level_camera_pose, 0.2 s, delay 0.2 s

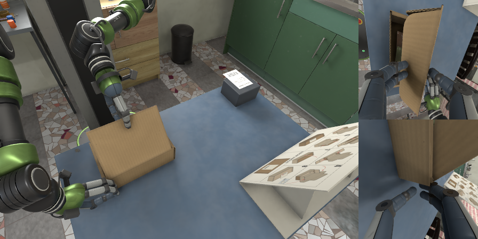R -176 593 217, 69 61 39, 51 -79 34, 4, tips 0 -11 145, 12 10 146, -12 10 146. L -148 467 386, 23 91 -33, 52 -41 -75, 41, tips 0 29 145, 12 -29 146, -12 -29 146. Base. Camera 640, 2 77 64, 100 -3 0
R456648304569561539551421534004t500500500i500500500m500500500 L463617347523591467552459425041t500500500i500500500m500500500 B500500500

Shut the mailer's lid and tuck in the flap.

R456648304569561539551421534005t500499500i500501500 L460628352540573444542431441039t500498500i500500501m500501500
